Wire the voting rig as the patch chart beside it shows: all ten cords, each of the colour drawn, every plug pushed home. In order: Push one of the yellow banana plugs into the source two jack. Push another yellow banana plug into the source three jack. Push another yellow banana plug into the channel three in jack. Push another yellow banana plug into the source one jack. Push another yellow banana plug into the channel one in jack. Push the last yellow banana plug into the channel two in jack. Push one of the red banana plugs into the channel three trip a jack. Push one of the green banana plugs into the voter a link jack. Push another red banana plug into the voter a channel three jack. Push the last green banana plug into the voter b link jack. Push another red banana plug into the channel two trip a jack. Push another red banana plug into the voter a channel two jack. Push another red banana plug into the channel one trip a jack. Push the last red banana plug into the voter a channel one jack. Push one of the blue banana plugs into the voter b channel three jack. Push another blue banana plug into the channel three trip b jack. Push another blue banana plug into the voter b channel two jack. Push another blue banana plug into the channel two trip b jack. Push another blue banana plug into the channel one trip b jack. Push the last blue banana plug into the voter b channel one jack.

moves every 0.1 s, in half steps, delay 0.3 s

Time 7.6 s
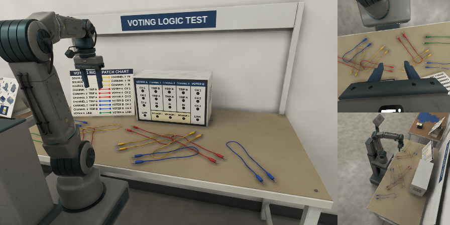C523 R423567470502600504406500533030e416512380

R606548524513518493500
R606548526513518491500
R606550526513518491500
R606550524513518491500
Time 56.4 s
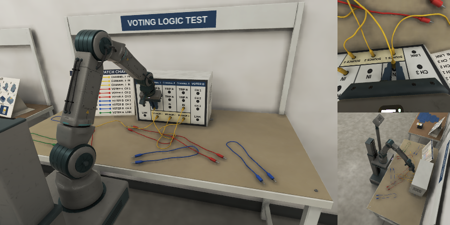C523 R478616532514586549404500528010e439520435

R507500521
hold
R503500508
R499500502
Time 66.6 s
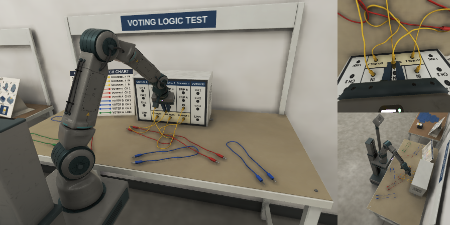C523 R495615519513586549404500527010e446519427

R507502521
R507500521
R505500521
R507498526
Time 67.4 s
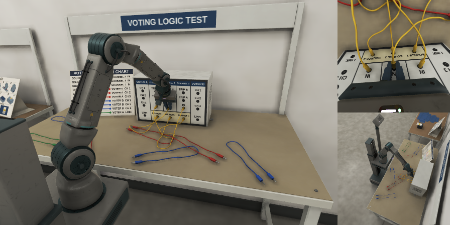C523 R498616527513586548403500526010e449523433

hold
R501498507
R500498500
R499498497
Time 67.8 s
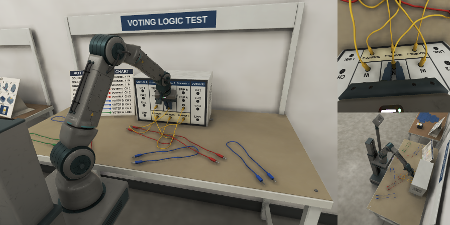C523 R498616528513587548404500526010e449524435

R497498496
hold
hold
R496498498502500501517
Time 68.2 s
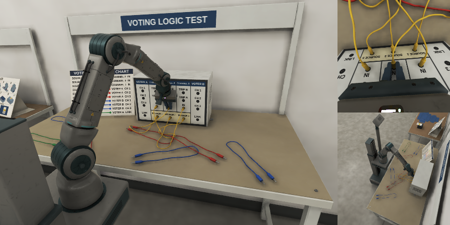C523 R498616528514586549404500526010e449523434

hold
R499498497
hold
R500498496
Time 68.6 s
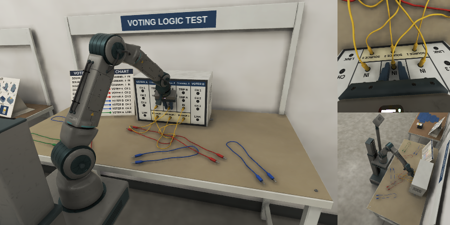C523 R497616528514586550404500526027e449523433

R494482481
R485466463500496500500
R468454453498482499500
R451458451498466499500
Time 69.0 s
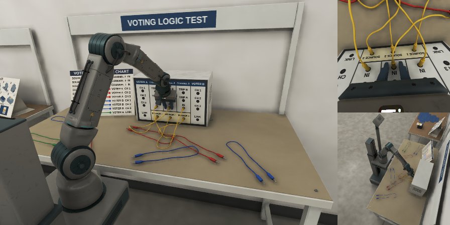C523 R497615527514586550404500526027e449522432

R439476470500452500500
R432496489499442502500
R431510504497436501500
R432516506498434499500
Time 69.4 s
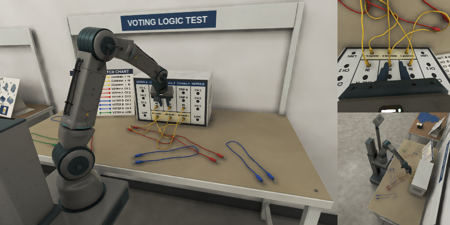C523 R489607518504586551400501507027e444517421

R433518505500434500500
R433522505499436502500
R433528505499436502500
R431532504500436500500
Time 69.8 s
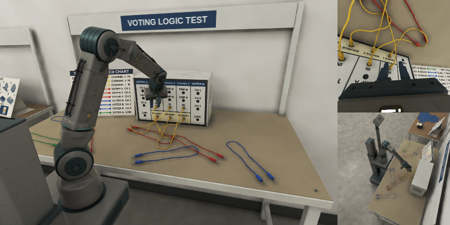C523 R475610518482586547407501463027e449519421

R430536506500434500500
R430540506500438500500
R436548508500450500500
R446550509500464500500
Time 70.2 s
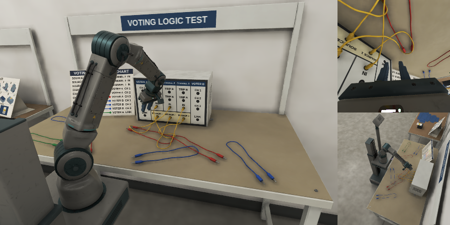C523 R462616519463587534432500427027e456523426

R464540509500480500500
R483524507
R495508502
R498502499
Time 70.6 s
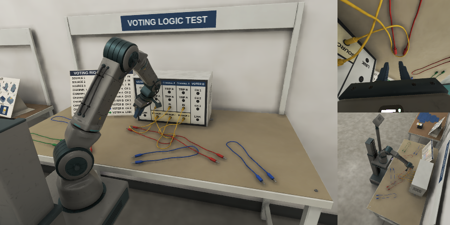C523 R451625521455587523455500411027e461529434

hold
R500500500
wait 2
R496512498500500500473
R491524496
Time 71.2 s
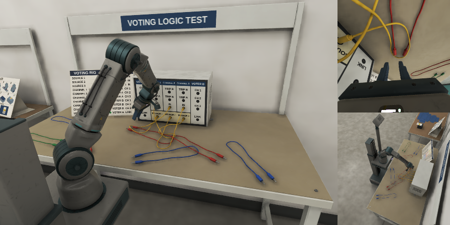C523 R450626521455586523455500411027e462529434

R488536496
R490538497500502500500
R493538501
R495534502
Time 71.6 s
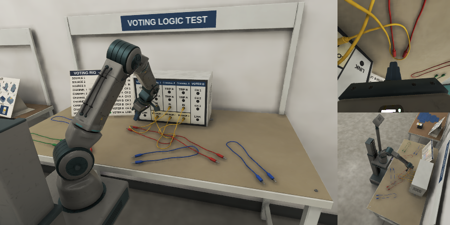C523 R449630521455586523455500411000e462530435

R497522501
hold
hold
hold
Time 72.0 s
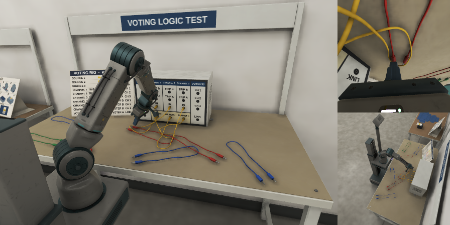C523 R447637521455586523454500411000e465533438

R500500500498500499517
hold
R498500499500500500500
hold
R500504500
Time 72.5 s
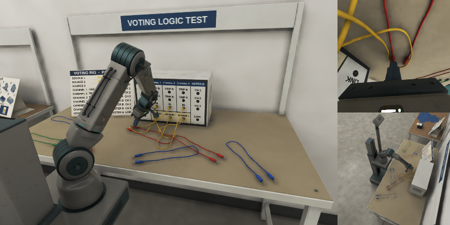C523 R448637521456587522454500411014e464533438

R500512500
R500520500
R500522500
R502518501
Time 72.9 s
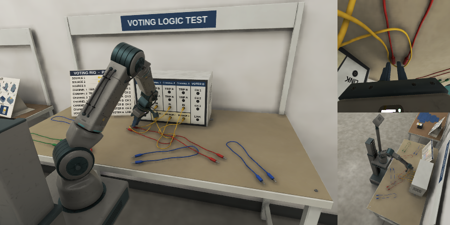C523 R447637521455587523454500411017e465533438

hold
R500510500
hold
hold
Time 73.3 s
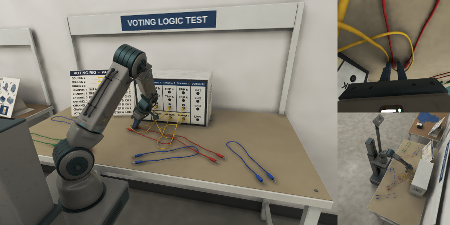C523 R447640521455586523454500411017e466534439

R500510500498500499483
hold
R499510497
hold
hold
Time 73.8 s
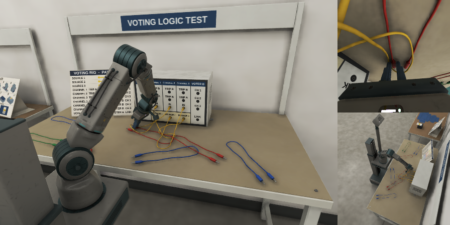C523 R448640521456587524454501411010e466534439

hold
R518502487
R536490478
R547466472
R539440479
R521422488500500500500
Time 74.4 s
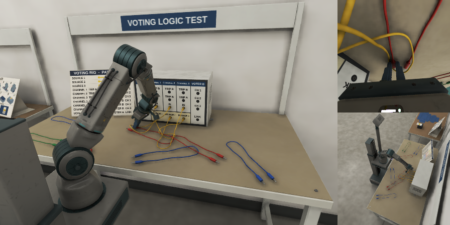C523 R450640519455587523455500411010e467534437

R517418493500504500500
R528420489499514502500
R543424486499528502500
R562436479500544500500
